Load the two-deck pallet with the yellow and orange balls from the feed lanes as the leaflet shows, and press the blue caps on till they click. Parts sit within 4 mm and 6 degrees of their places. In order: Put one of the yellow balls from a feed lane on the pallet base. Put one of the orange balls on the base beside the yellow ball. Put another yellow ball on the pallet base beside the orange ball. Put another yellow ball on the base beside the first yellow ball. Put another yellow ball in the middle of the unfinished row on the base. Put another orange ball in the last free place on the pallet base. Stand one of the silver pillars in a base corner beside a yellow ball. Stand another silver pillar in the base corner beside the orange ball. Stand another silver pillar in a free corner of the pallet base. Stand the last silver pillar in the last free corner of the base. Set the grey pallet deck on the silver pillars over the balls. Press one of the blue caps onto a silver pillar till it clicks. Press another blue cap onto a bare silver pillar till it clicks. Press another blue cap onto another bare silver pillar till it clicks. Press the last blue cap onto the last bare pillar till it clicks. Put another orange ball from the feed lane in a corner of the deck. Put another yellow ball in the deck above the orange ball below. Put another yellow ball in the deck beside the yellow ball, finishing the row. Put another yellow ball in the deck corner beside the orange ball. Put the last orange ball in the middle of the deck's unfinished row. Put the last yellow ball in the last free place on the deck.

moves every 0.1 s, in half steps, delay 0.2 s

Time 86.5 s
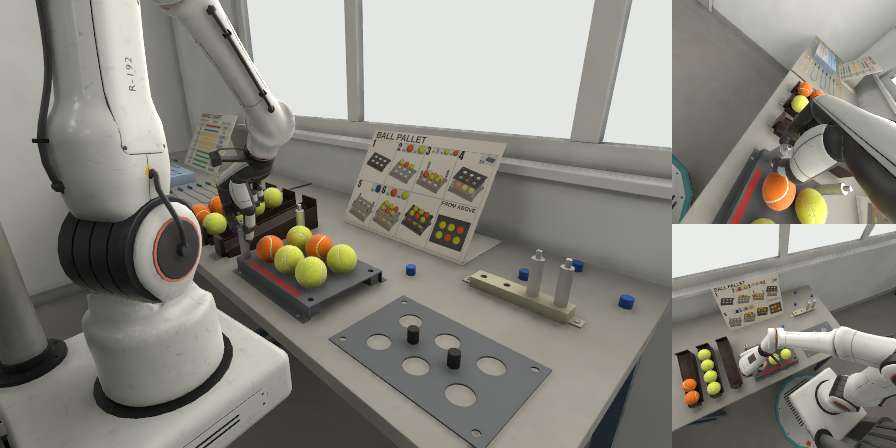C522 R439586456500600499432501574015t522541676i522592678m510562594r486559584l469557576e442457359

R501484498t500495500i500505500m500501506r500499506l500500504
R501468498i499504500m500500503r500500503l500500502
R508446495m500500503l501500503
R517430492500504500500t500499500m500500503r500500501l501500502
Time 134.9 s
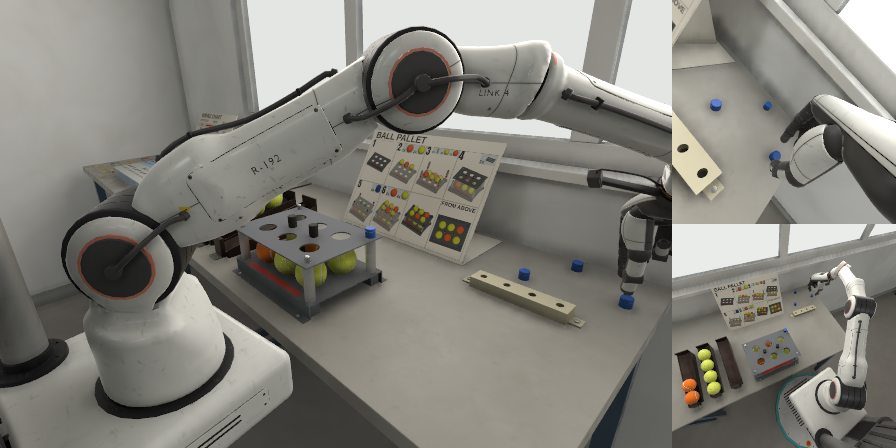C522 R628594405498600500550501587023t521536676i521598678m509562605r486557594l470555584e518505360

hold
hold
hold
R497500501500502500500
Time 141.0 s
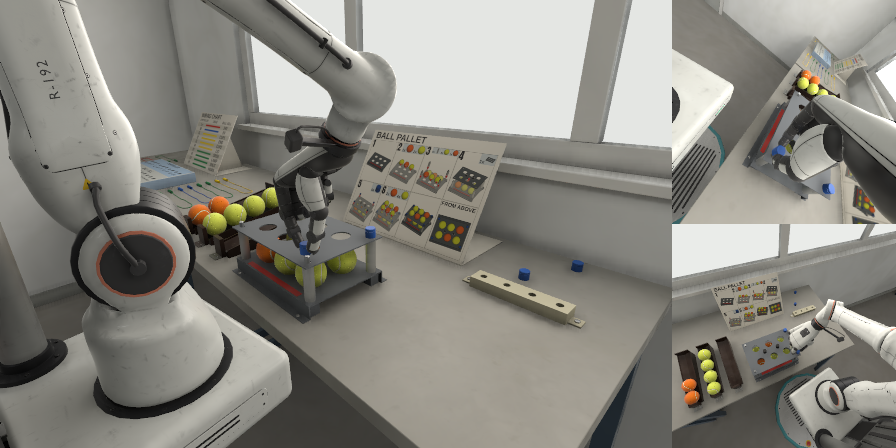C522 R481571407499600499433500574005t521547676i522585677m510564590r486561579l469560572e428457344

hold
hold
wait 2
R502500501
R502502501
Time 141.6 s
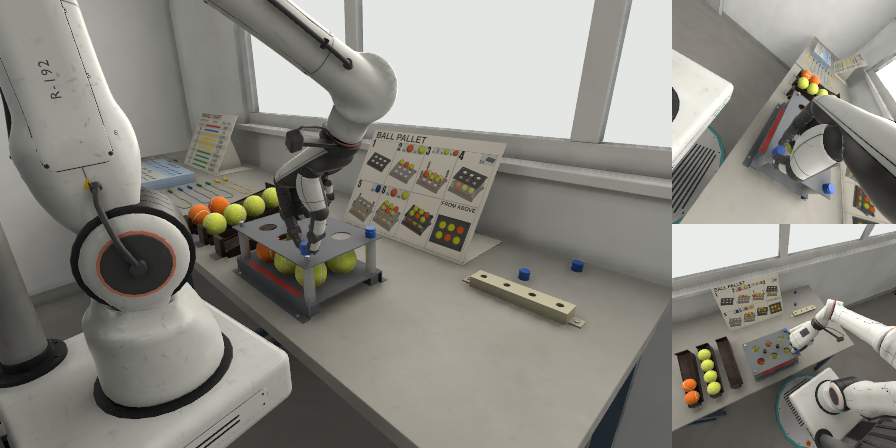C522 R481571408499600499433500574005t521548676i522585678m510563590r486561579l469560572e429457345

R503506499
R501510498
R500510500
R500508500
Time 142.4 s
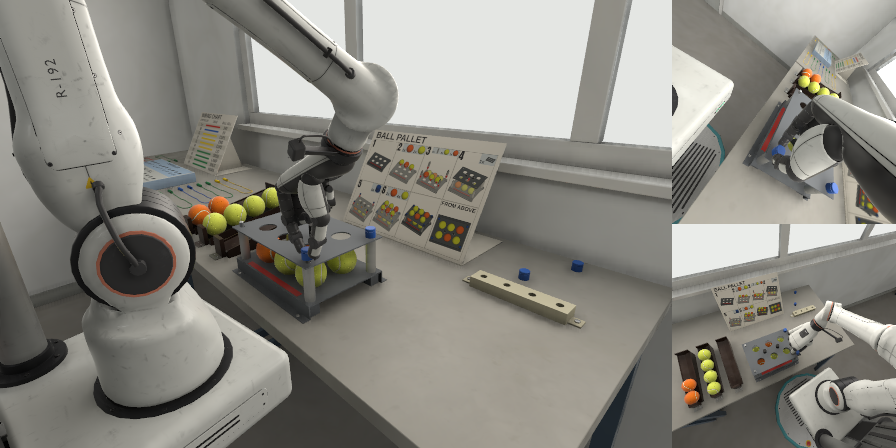C522 R481575408499600499433500574005t521548676i522585678m510563590r486561579l469560572e431456346

hold
hold
R500502500t504524492i504476491l500500501
R500506500t505531488i505468487
R498508499t505532487i506468486
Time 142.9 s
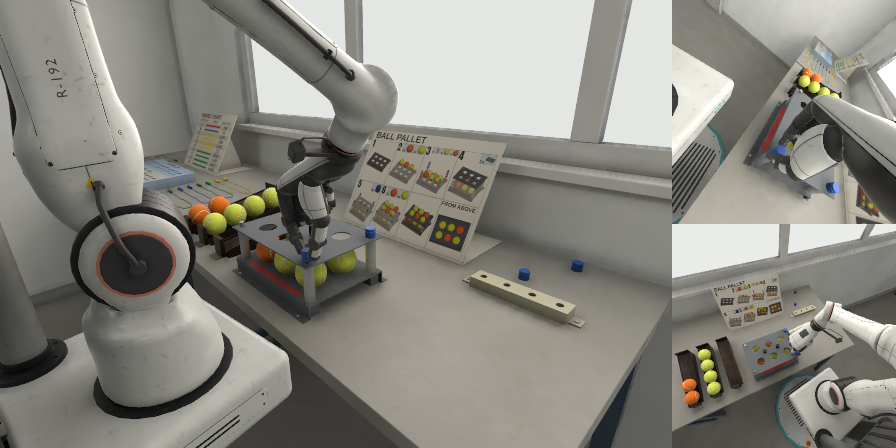C522 R481575408499600499433500574005t522548676i522585678m510563590r486561579l469559572e431456346

R500508500t505533487i506467486l501500500
R501510498
R501514498
R499516497
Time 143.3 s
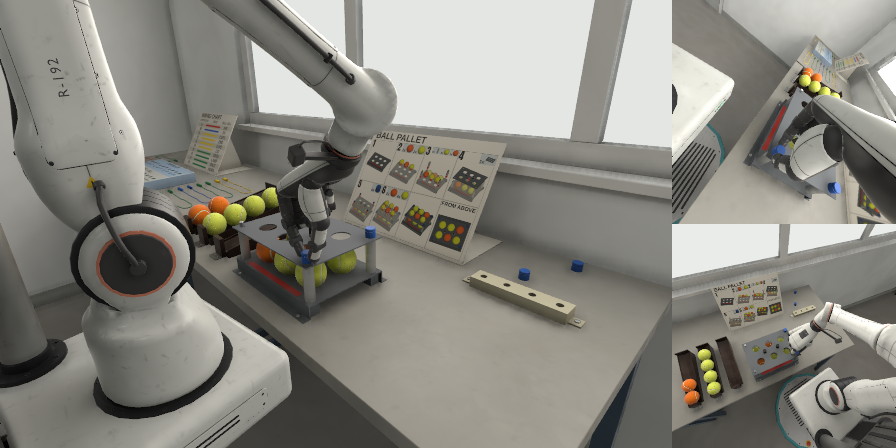C522 R482576408499600499433500574004t522549675i526585678m510563589r486562579l469560572e432456346

R498518499
R498518499
Rt505532488
hold
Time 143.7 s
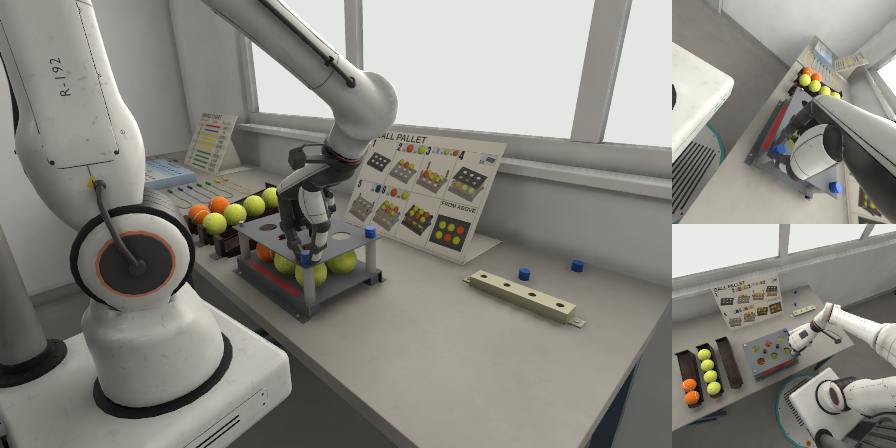C522 R481577408499600500433500574003t520549675i528583678m510563589r486562579l469560572e433456347

R499516497499498497500
hold
R500500500500500500500
hold
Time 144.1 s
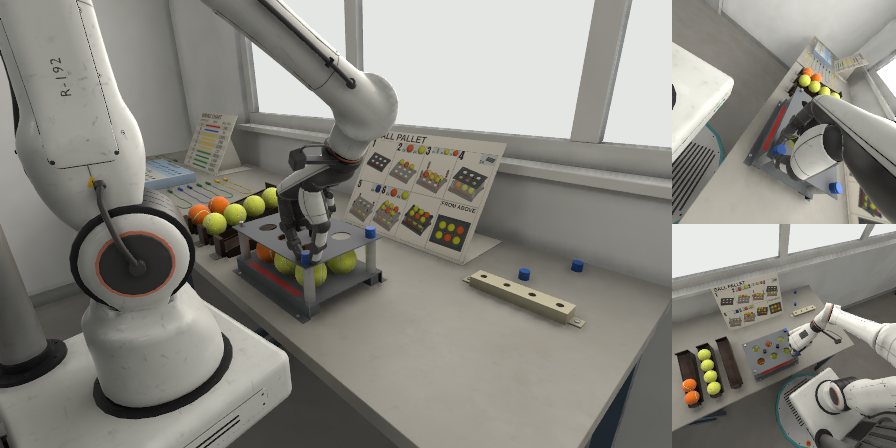C522 R481577408499600500433499574003t520549675i528583677m510563589r486562579l469560572e433456347

hold
hold
hold
hold
R501500498t506527490i500472488
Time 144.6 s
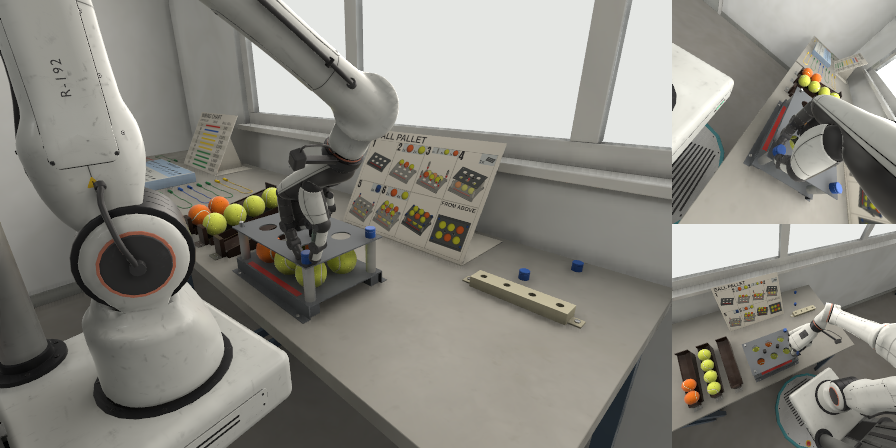C522 R481577408499600500433499574003t518549675i528583678m510563589r486562579l469560572e433456347

R501500498499498497500t502512497i499488496
Rt500499500i501500500
Ri501501500
R501502498t501499500i501502500
Rt501499500i500502500
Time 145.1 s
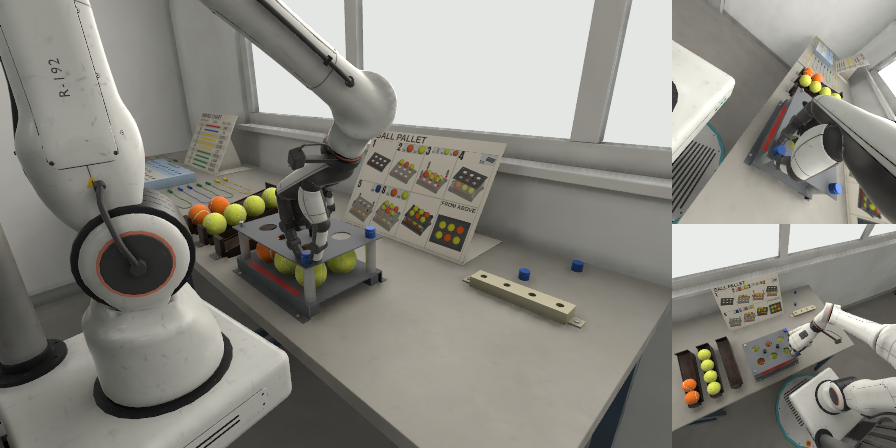C522 R481577408500600500432500574006t518547676i528585678m510563589r486562579l469560572e432456346

Rt501495500i500504500m500500501r500500501l500500501
Rt501493500i498507500m500499507r500500504l500500504
Rt502495501i495508501m499499508r500497508l501497507
Ri495508501m499500509r500498505l502495506
R500500500t501497501i495510501m500500508r500497507l501498506
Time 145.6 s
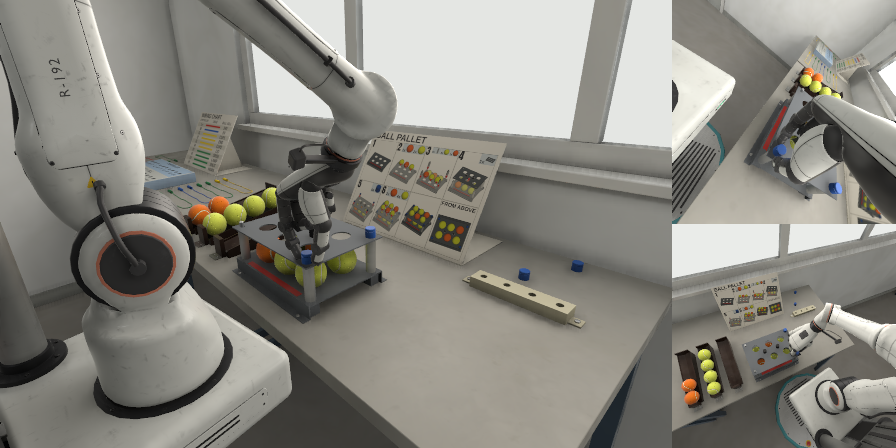C522 R481577408500600500432500574014t519541676i527589677m510562594r486561583l469559575e432456346

R502490501500502500500t501496500i494511500m500500503r500497505l501499505
R502474501i494509500m500500503r500498505l500500503
R513456501500502500500i499500500m500500503r500500503l500500502
R528444504500504500500i501496500
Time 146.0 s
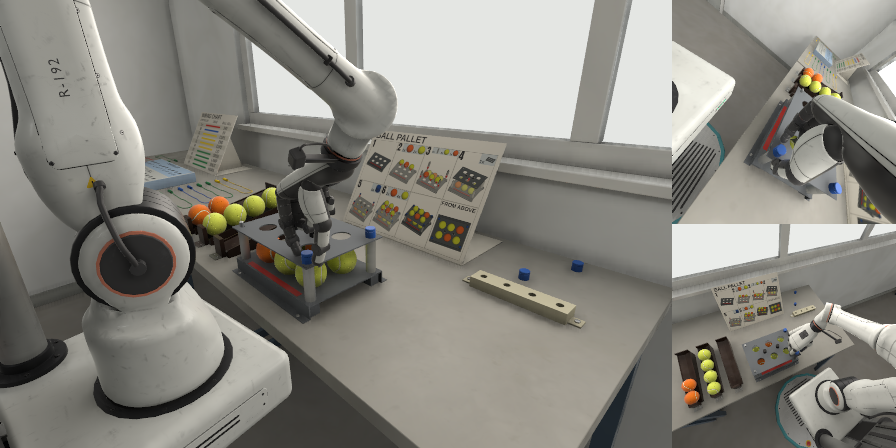C522 R482575408500600500433500574023t521537677i520601678m509562602r486557591l470555583e430457346

R556452512499508502500i501495500
R584466517499510502500i501496500
R599488519499510502500
R602502518498510499500
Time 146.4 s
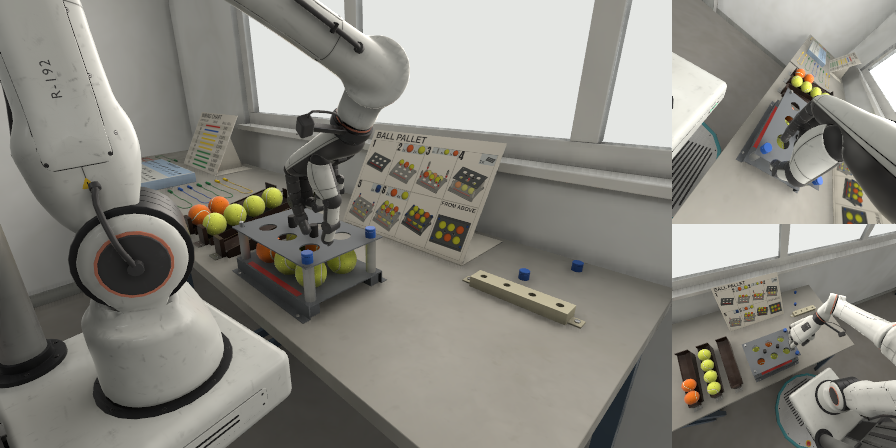C522 R488566409500600500435500576023t521536676i521599678m509562605r486557593l469556584e431456346

R603514519499512497500
R603520519501512498500
R602524518501510498500
R600528517500510496500
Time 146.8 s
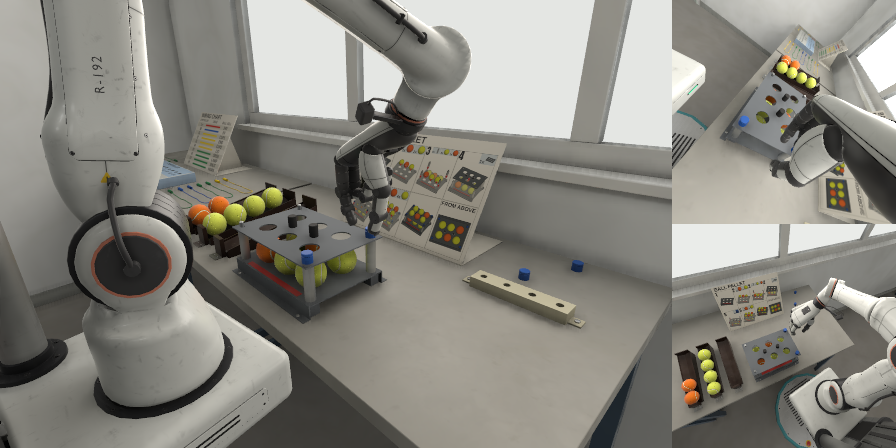C522 R513566414498600499443500582022t521536676i521597678m509562605r486557593l469556585e454457356

R599530519500512496500
R597532518502512497500
R600534517502512497500
R597534518500512496500
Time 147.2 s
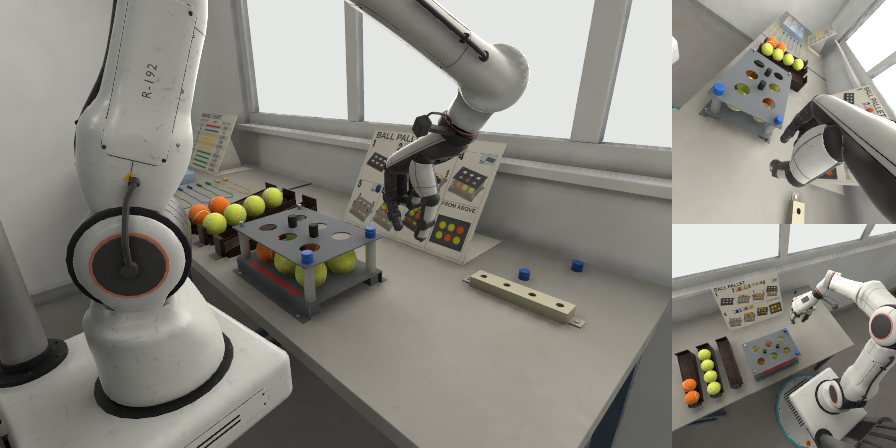C522 R535572419498600499450500586022t521536676i521597678m509562605r486557593l469556585e473464362

R594534519500510496500
R596536520502510497500
R596536520503512495500
R596536520501512494500
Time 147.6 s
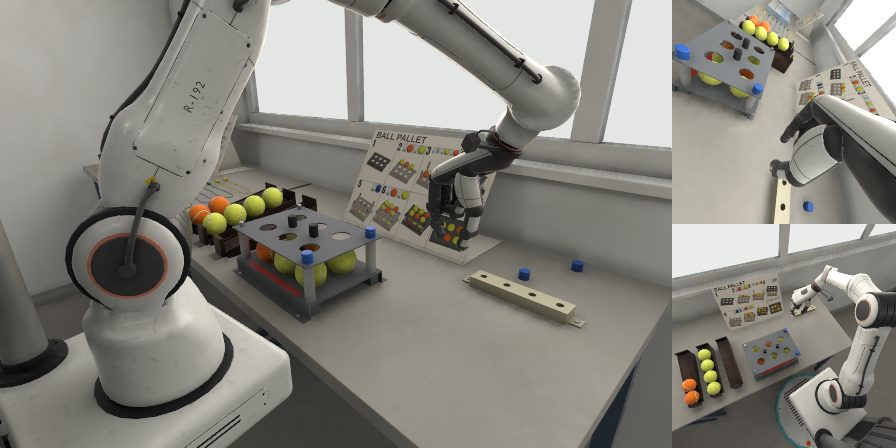C522 R554579423498600499456500590022t521536676i521597678m509562605r486557593l469556585e486471366

R592536519500510496500
R589536520502510497500
R580534519503510495500
R571532518501510494500
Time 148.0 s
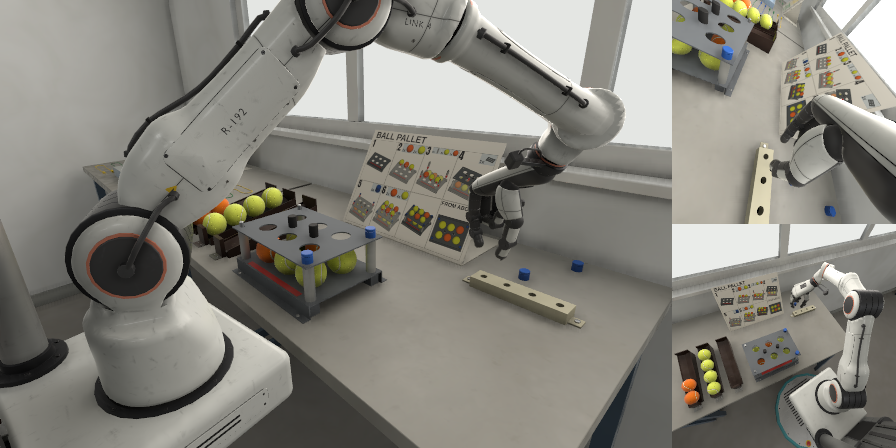C522 R577588428497600499464500593022t521536676i521597678m509562605r486557593l469556585e505489371

R556526516500508496500
R543522515
R530518512502504497500
R518514509
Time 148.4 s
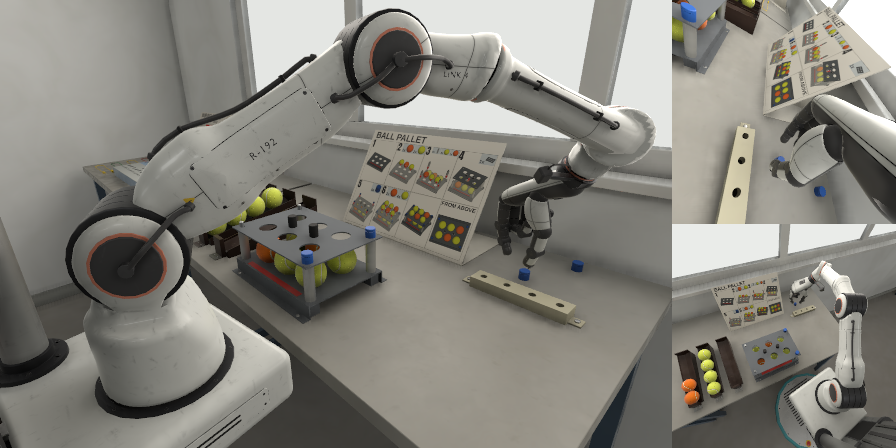C522 R592594432498600499470500595022t521536676i521597678m509562605r486557593l469556585e514503373

R508506505
hold
hold
hold
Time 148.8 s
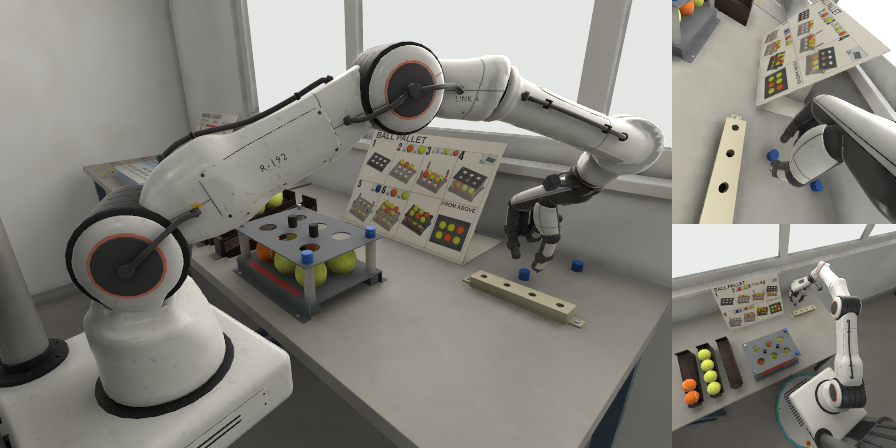C522 R595597434498600500471500596022t521536676i521597678m509562605r486557593l469556585e516506374

hold
hold
hold
R496496500
hold
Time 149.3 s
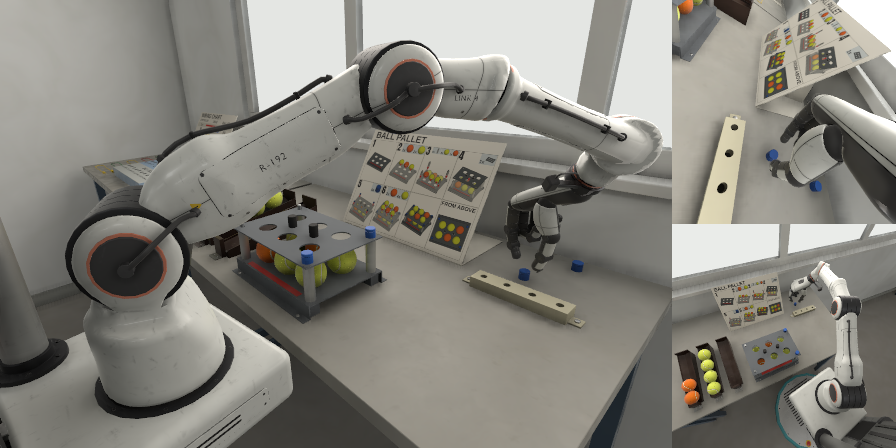C522 R595597434499600500471500596022t521536676i521597678m509562605r486557593l469556585e515506374

hold
hold
R499506497
R499516497
R499522497
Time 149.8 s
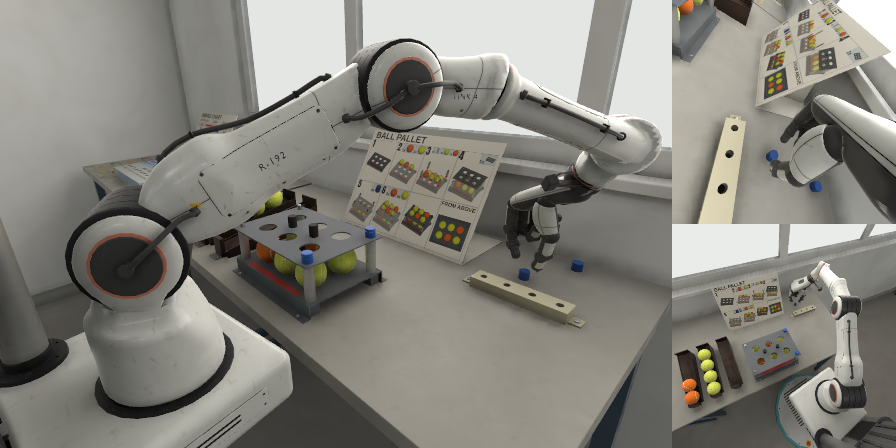C522 R595597434499600500471500596022t521536676i521597678m509562605r486557593l469556585e515506374

R499524497
R498520499
R497514501
hold
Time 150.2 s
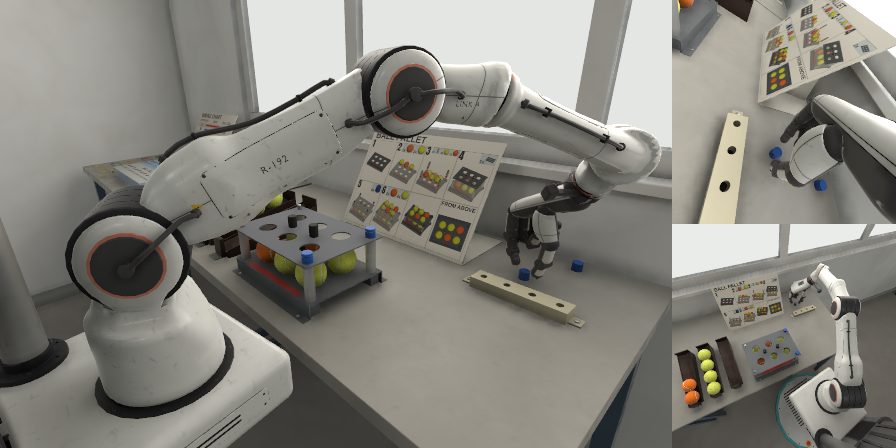C522 R596602434499600500471500596022t521536676i521597678m509562605r486557593l469556585e516508374

hold
hold
R498498499t500504500i500493499
Rt500510500i501488500
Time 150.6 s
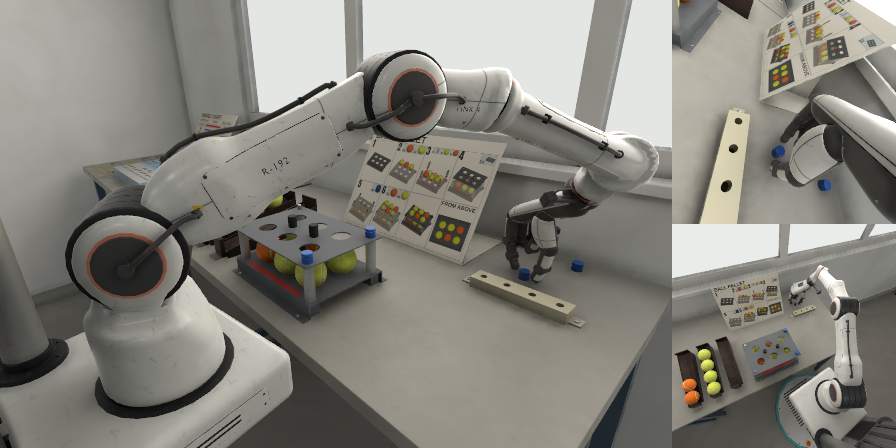C522 R595604434499600500471500596022t521536676i521597678m509562605r486557593l469556585e517509374

Rt500511500i501488500
Rt500501500i500499500
Rt501506499i501493498m500500498r500500499l501500499
Rt501512497i502487496m500499495r500500496l501501496
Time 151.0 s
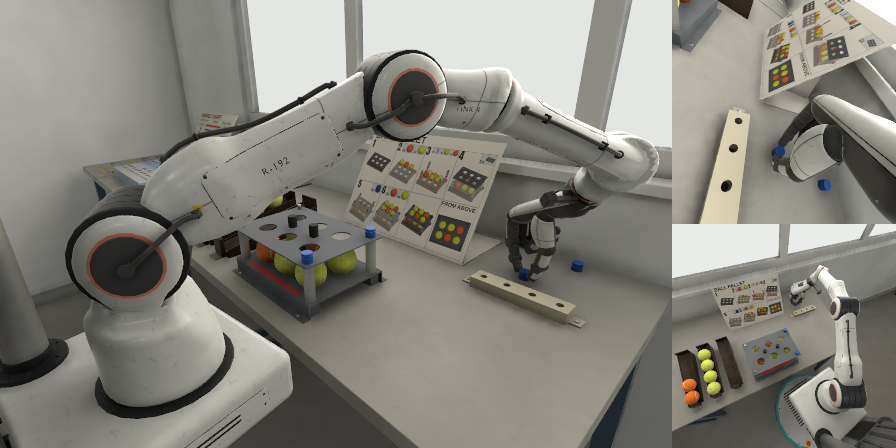C522 R595604434499600500471500596008t521545677i522587678m509562605r486557593l469556585e517508374

Rt501517495i502483495
Rt501517495i502485495m500500495r500500496l501501496
R496492500i502485495m500500495r500500496l501501497
R490480501r500501496l501501497
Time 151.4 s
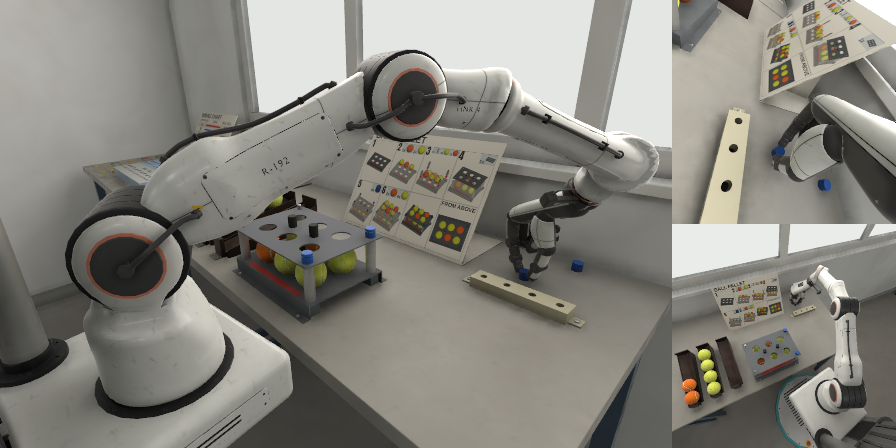C522 R595604434499600500471500596005t521547676i522584678m509562600r486557589l470557580e516508374

R474470505m500500496r500501496l500501497
R450468512m500500496r500501496l500501497
R431466521500498500500
R417466528m500500496r499501497l500501497
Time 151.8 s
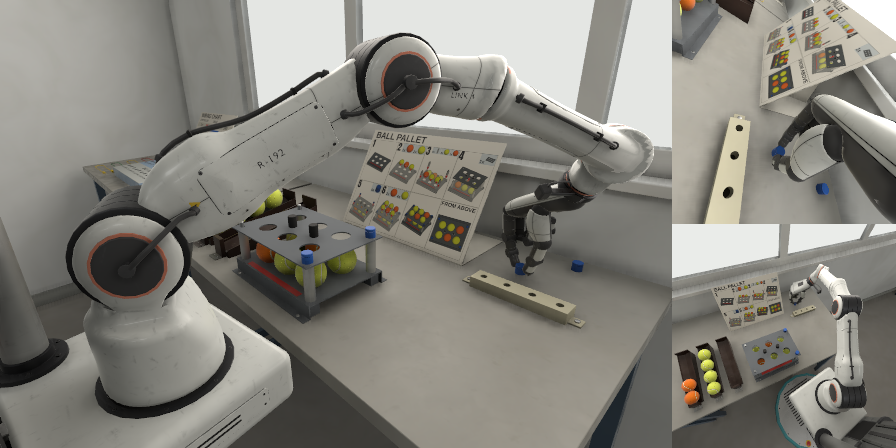C522 R590599435499600500471500596005t521547676i522584678m510562594r486558584l470558576e512500374

R411468534500498500500
R404468537t502516495m500501497r499502498l500501498
R404468537499496502500
R406470538
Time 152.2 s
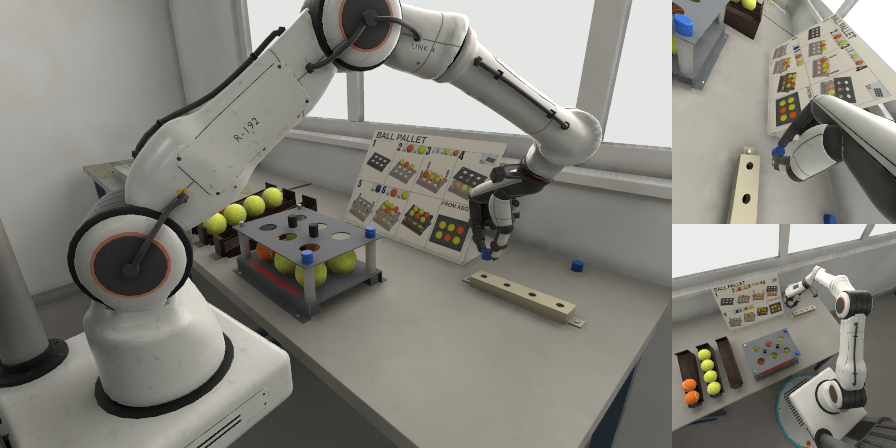C522 R571592442500600500470500595005t521547676i522584678m510563590r486559581l469559573e499484375

R409472537m500501499r500502499
R409472537499498502500
R406472538500496500500
R406472538
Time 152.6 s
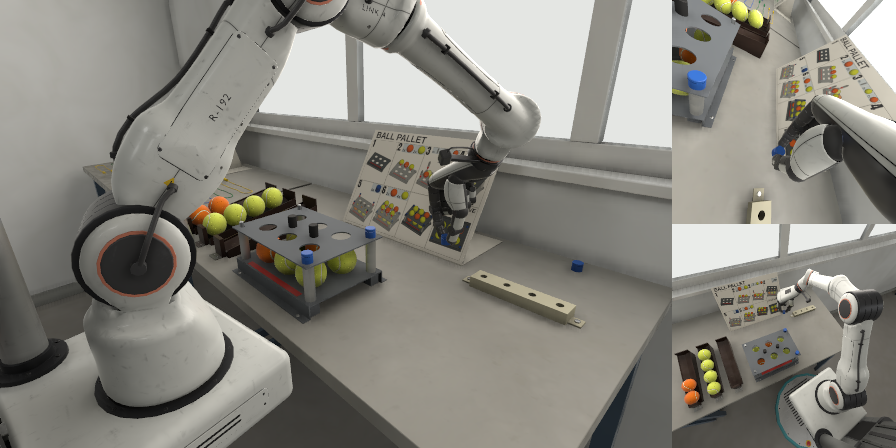C522 R551586450500600499469501595006t521547676i522584678m510564589r486561580l469560573e486474376

R406474538501498503500
R406474538501496503500
R406474538
R409474537
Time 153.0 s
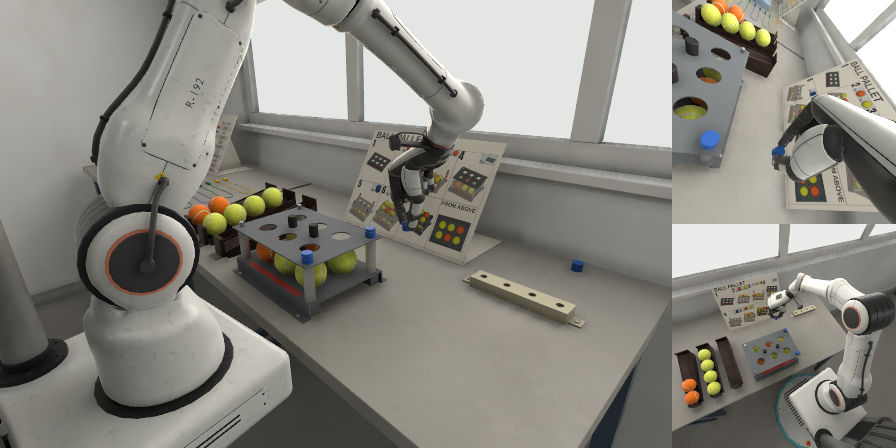C522 R532581457500600499467501594006t521547676i522584678m510564589r486561580l469560573e476468375

R409474537501498503500
R406476538
R409476537502496501500
R406476538
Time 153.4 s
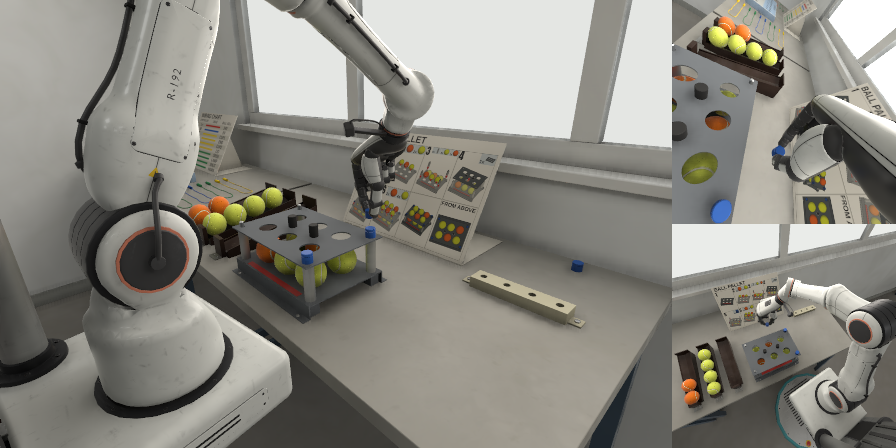C522 R512576466500600499465501594006t521547676i522584678m510564589r486561580l469560573e464463374

R407476536502498501500
R406478538502498501500
R411482537502498501500
R422486531
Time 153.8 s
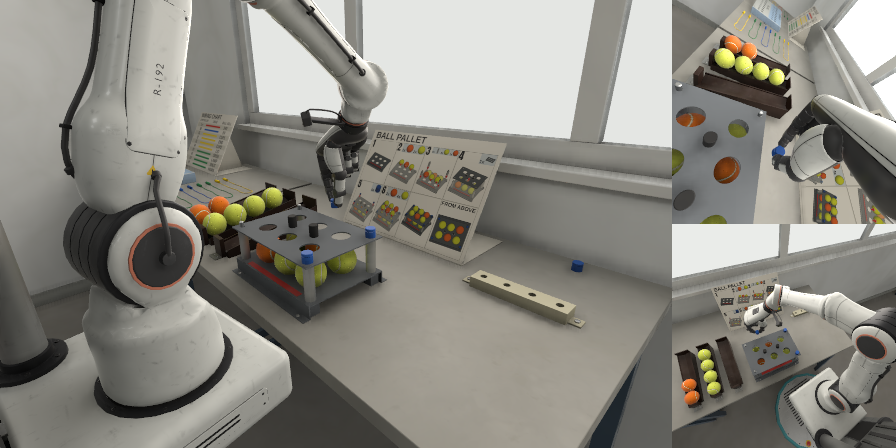C522 R488571475501600499463501593006t521547676i522584678m510564589r486561580l469560573e453460371

R431490528502498501500
R443496523
R461506513
R482512506
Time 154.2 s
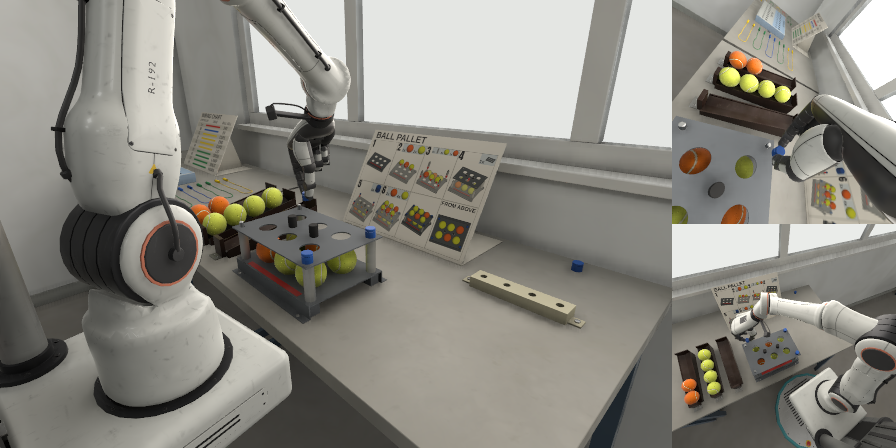C522 R473569482501600498462502593006t521547676i522584678m510564589r486561580l469560573e449459370

R496512500
hold
hold
R501498498502498501500
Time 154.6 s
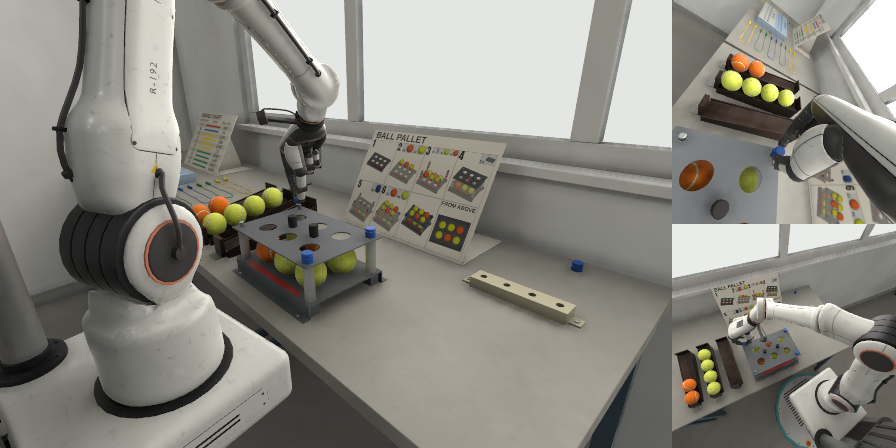C522 R470572483501600499462501593006t521547676i522584678m510564589r486561580l469560573e449459371

hold
hold
hold
hold
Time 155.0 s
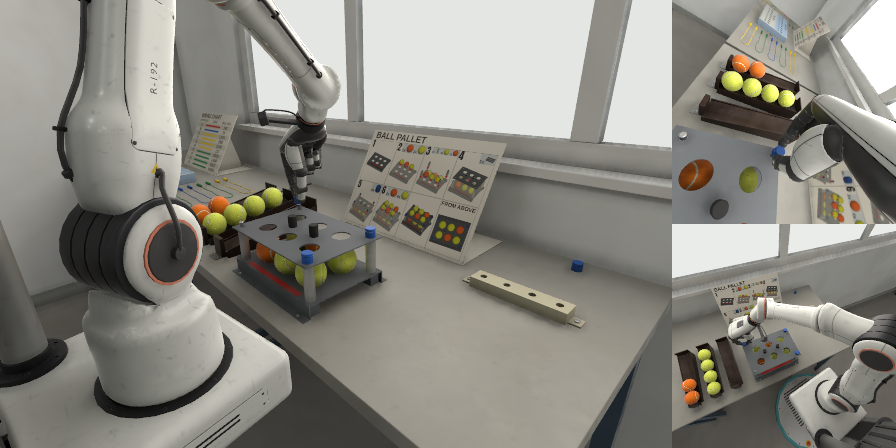C522 R470572483500600499462501592006t521547676i522584678m510564589r486561580l469560573e449459372

R500498496
hold
R502498497
hold
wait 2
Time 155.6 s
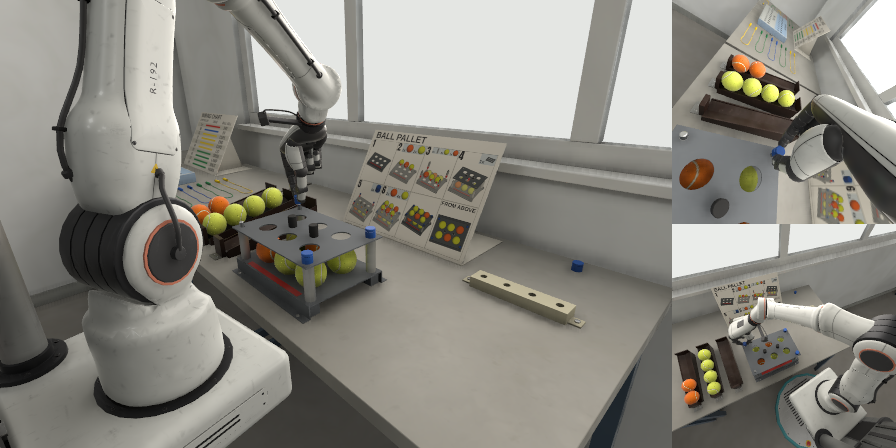C522 R470572483500600499462501592006t521547676i522584678m510564589r486561580l469560573e449459371

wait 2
R500500500
R500504500
R501508498
R499510497
R499508497
R499508497
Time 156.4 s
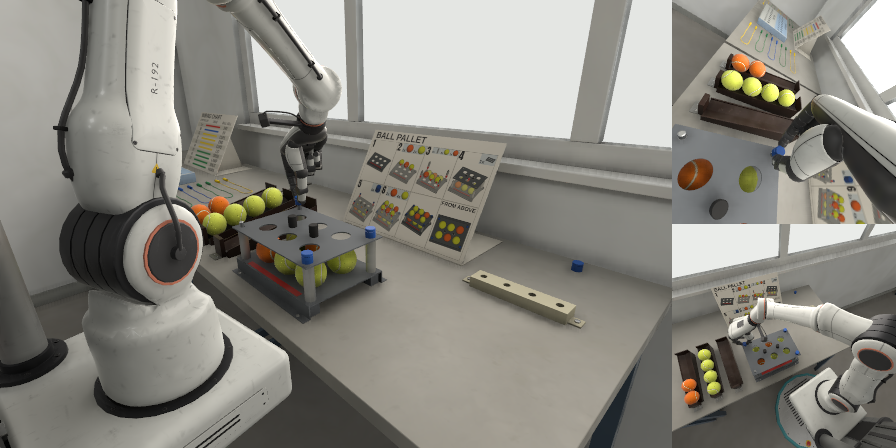C522 R471573483500600499462501592006t521547676i522584678m510564589r486561580l469560573e450459372

R501506498
hold
hold
hold
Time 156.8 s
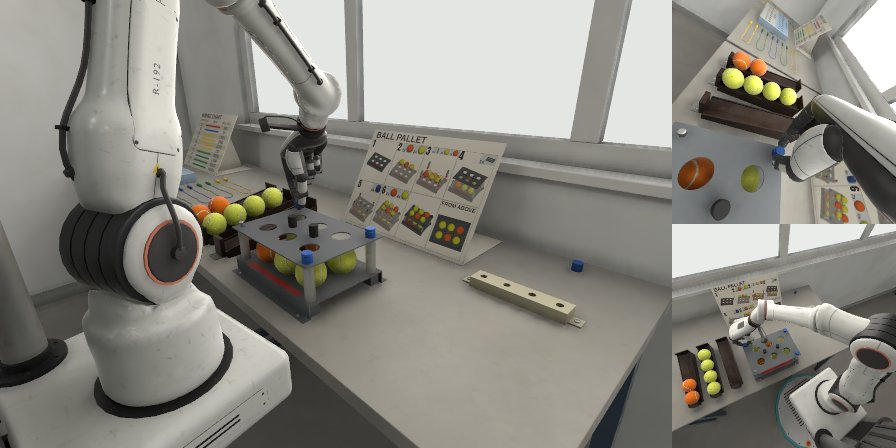C522 R470575483500600499462501592006t521547676i522584678m510564589r486561580l469560573e450460373

R499500497t503525492i504475491m499500501
R499504497t504533487i506468486
R499506497i506467486
R501508498t504534487
R500510496i506466485m500500499
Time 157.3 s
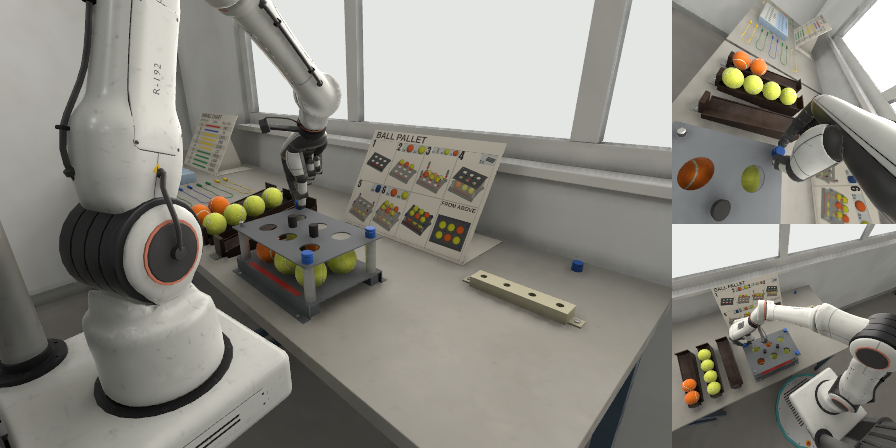C522 R470576483500600500462501592005t521548676i523584678m509564590r486561580l469560573e450460373

R500512496
R499516497
R499520497
R500520496
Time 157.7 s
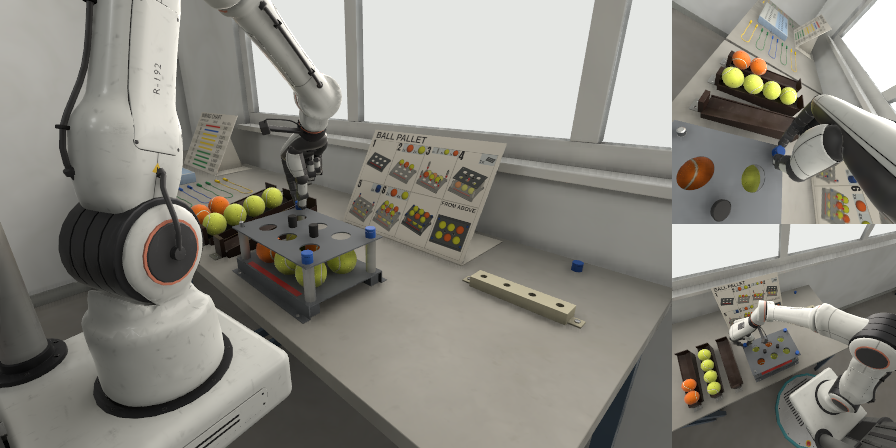C522 R470576483500600500462500592005t521548676i522584678m509564589r486561580l469560573e450460374

hold
hold
R499508497497500501500t503526491i504475490
R500500496t501509498i501491498
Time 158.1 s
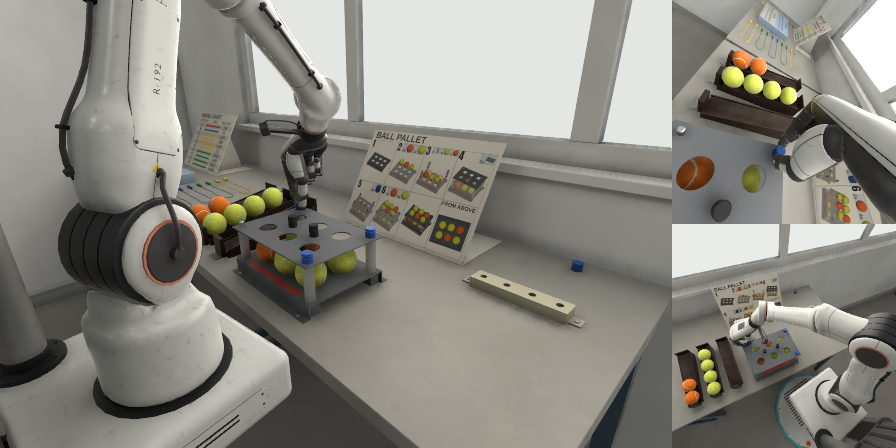C522 R470577483500600500462500592005t521548676i522583677m509564589r486561580l469560573e450460374

R500500496t500499500i500501500
Rt500499500
Rt500499500i500501500
R501500498t500498500i499501500
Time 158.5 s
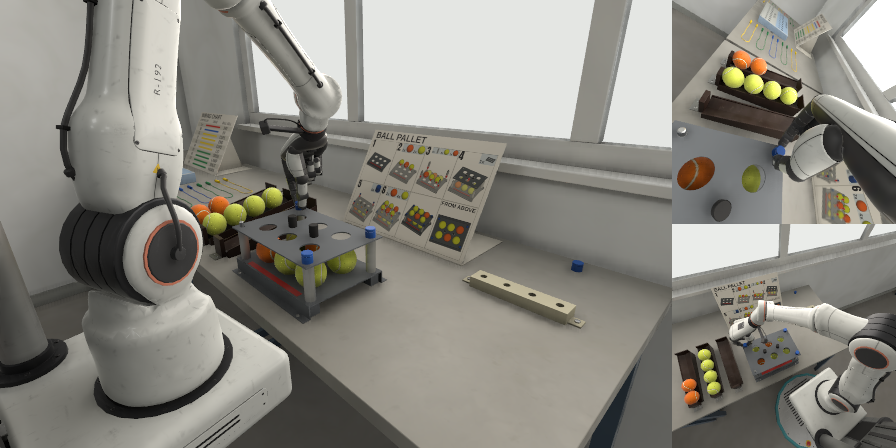C522 R470576483500600499462501592008t520546676i522585678m509564589r486561580l469560573e450460374

Rt500495500i499505500m500499502r500499502l500499502
Rt501495500i499506500m500500503r500500505l499500504
Rt501497500m500498510r500497508l500498505
Rm500499506r500499504l502497508
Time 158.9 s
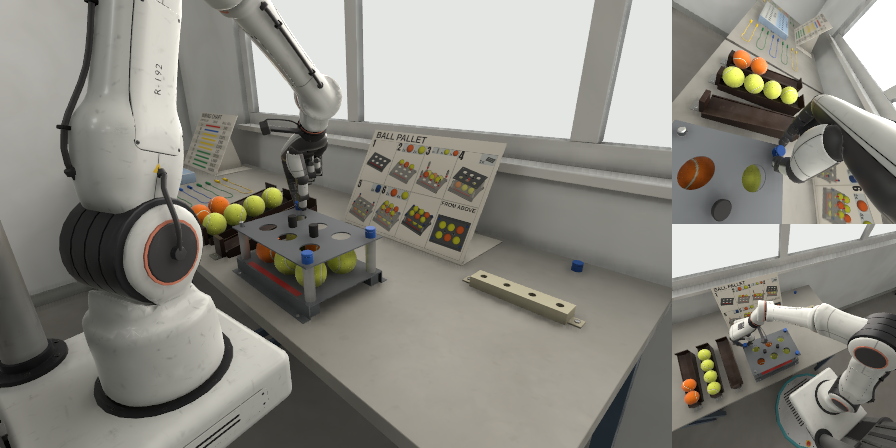C522 R470577483500600499462501592013t520542676i522589678m509563590r486561581l469559574e450460374

Rm500499509r500496506l502497505
R499496497t500497501i500502500m500500507r500497505l501498504
R501484498500502500500t500495501i500504500m500500507r500498504l500500503
R505468496500504500500t500496500r500500502l500500502
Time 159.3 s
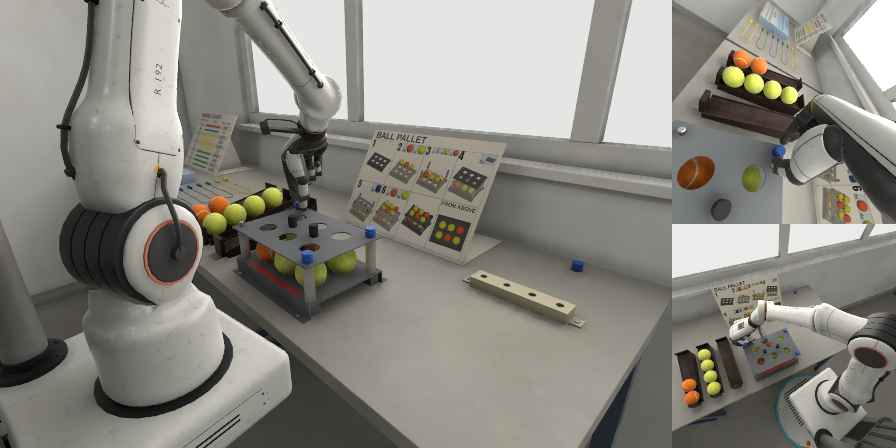C522 R470577483500600499462501592016t521540676i521593678m509561600r486557590l470556582e450460374

R517450492500508500500r500501502
R533440485500514500500l501500501
R557446477500522500500
R583456469500530500500
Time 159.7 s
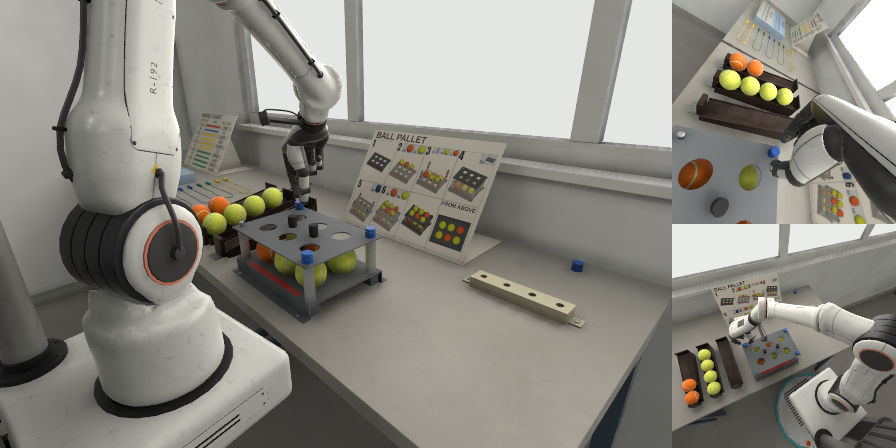C522 R473569482500600499466501594022t521536677i521597678m509562605r486557593l469556584e448458369

R596474463500532500500
R599488462500532500500
R600498464498534499500
R600504464499534497500
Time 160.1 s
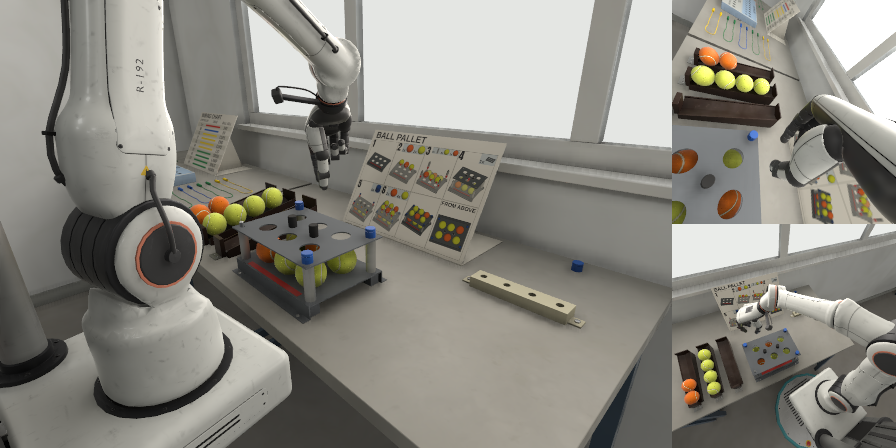C522 R491561476499600500488500599022t521536676i521597678m509562605r486557594l470556585e448458363

R600512464499532497500
R601516462499532497500
R601518462499534497500
R599518462499534497500
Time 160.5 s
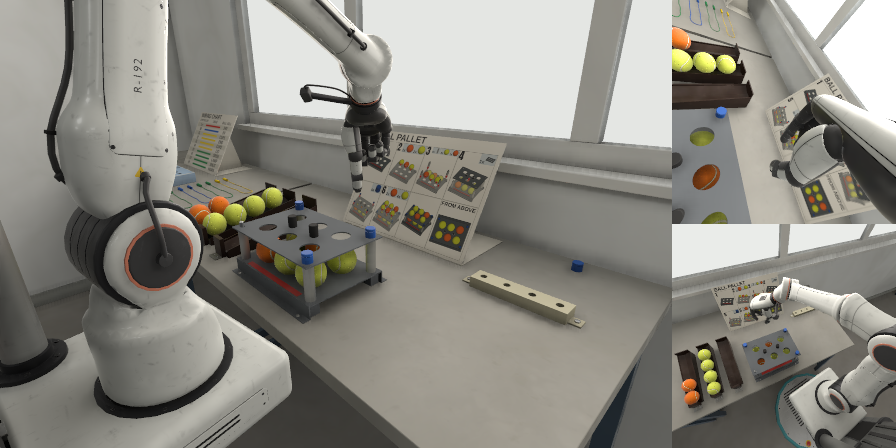C522 R510562469499600500510500600022t521536676i521597678m509562605r486557594l470556585e451458364

R599520462499532497500
R599520462499532497500
R596520463498532496500
R598522464498534496500
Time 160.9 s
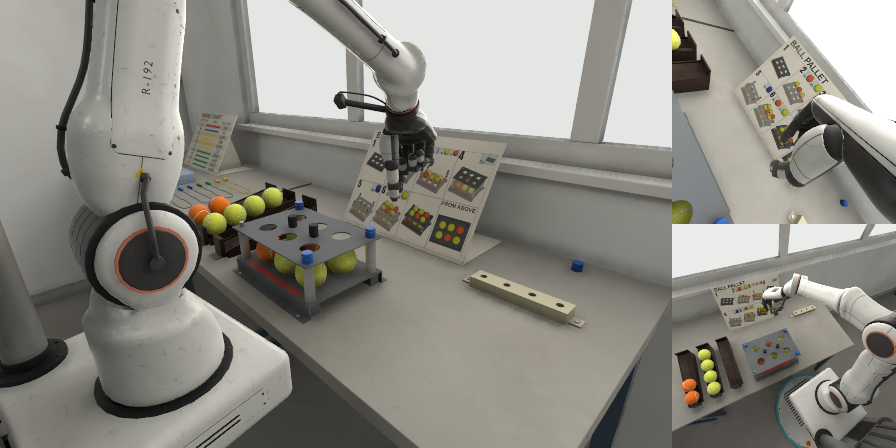C522 R533566462498600500535500594022t521536676i521597678m509562605r486557594l470556585e457459366

R598522464499534497500
R600522464500534496500
R598522464500532496500
R598522464499532497500
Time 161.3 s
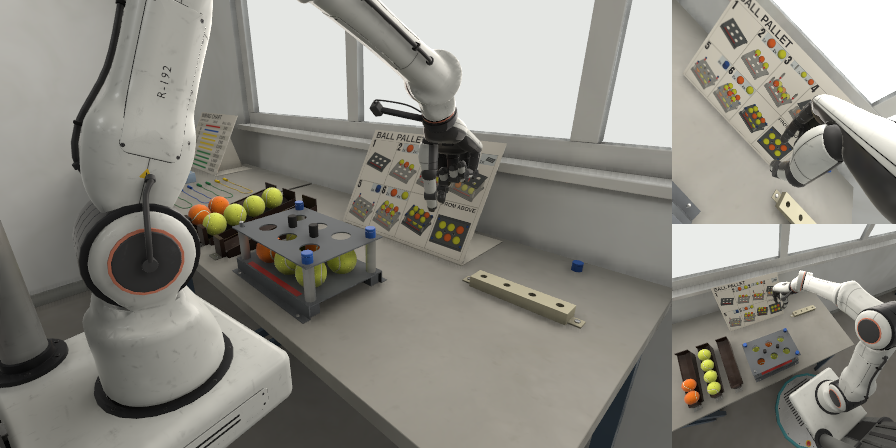C522 R557571453498600500559501580022t521536676i521597678m509562605r486557594l470556585e467463370

R598522467499532497500
R597524469498534496500
R599526470498534496500
R598528471500532496500
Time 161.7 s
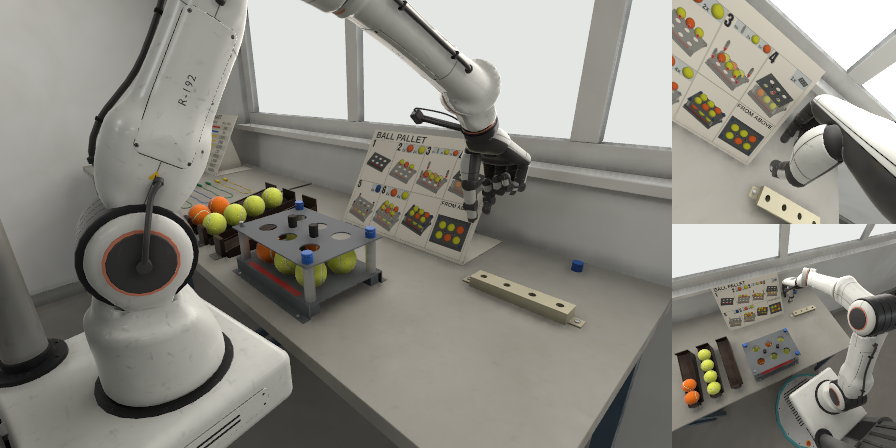C522 R576575447498600500575501566022t521536676i521597678m509562605r486557594l470556585e476467372

R597530473500532496500
R597532476499532494500
R596534482498532496500
R591536486499530497500
